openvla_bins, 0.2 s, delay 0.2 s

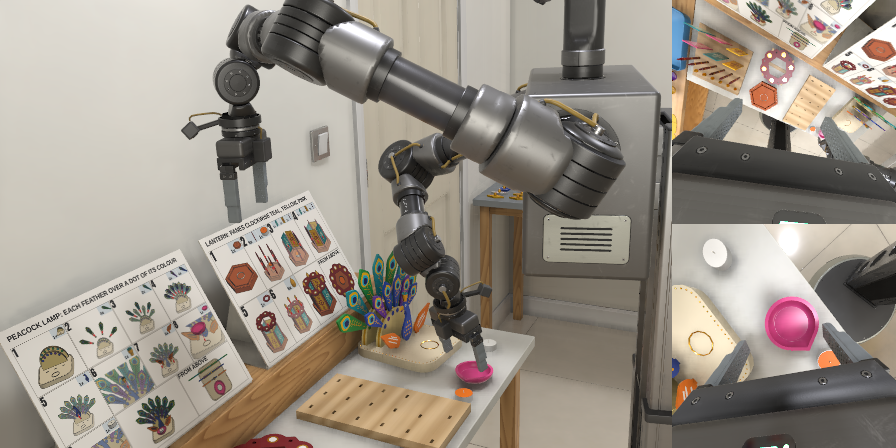R 282 288 1617, 29 86 42, 53 22 -82, 102. L -148 -32 1247, 6 95 29, 27 -30 92, 110. Base. Camera 1571, -6 -95 -29

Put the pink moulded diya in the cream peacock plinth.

128 128 128 128 128 128 237 128 128 128 128 128 128 255 128 128 128
